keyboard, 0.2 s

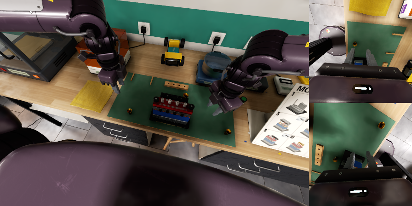R 245 459 246, 0 100 0, 28 0 -96, 35. L -148 413 325, 0 100 0, 25 0 97, 35. Base. Camera 1360, 0 86 51, 100 0 0

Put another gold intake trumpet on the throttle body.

R> d40 f30 s26 q12
